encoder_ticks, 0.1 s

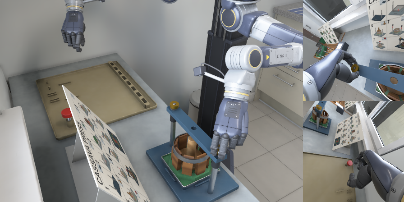R joints 37 94 -78 75 103 -67 -21, 574 -101 274, 0 0 -100, 52 85 0, 20, tips 16 23 107, 17 71 108, 6 43 74, -10 41 66, -21 39 60. L joints 92 82 -80 97 58 -73 42, 444 528 209, -1 0 -100, -79 -61 0, 20, tips 16 -28 124, 24 -63 125, 6 -63 125, -10 -42 56, -22 -42 51. Torso joints 605. Base. Camera 860 855 725, -43 -68 -59, -84 54 -1
2467,3112,1156,2904,3219,1284,1811,20,16,23,107,17,71,108,6,43,74,-10,41,66,-21,39,60,3094,2980,1136,3147,2712,1221,2528,20,16,-28,124,24,-63,125,6,-63,125,-10,-42,56,-22,-42,51,605,0,0,2048

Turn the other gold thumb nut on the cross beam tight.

2467,3113,1156,2904,3220,1283,1810,20,16,23,107,17,71,108,6,43,74,-10,41,65,-22,39,59,3120,2974,1146,3124,2802,1277,2341,5,18,-59,112,22,-47,120,6,-47,118,-10,-43,56,-21,-41,51,605,0,0,2048
